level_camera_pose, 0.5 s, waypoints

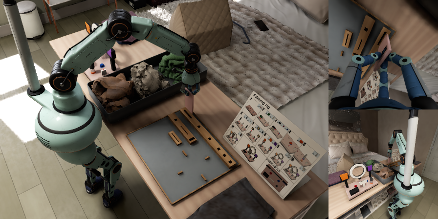R 125 1110 1130, 1 100 0, 84 -1 54, 4, tips 0 -13 146, 6 6 145, -6 6 144. Base. Camera 2098, 0 74 67, 100 1 0
R531777533501600500584499554004t500500500i500500500m500500500 B500500500

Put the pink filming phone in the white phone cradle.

R517756547501600501562499578000t500516491i487486489m511488491
